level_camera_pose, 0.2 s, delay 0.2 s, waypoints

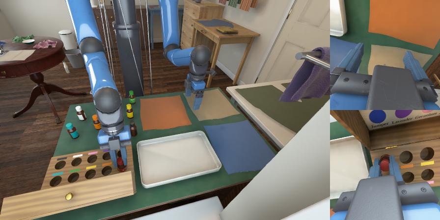R -140 487 271, 8 94 -34, -97 0 -24, 21. L 146 456 580, 0 100 0, -25 0 97, 94. Base. Camera 569, 2 67 74, 100 -3 0
R465622318508594466403500476021 L536614395500600500475500597094 B500500500

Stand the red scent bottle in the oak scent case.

R465622318508594467403500476046 L536614395500600500474500597094
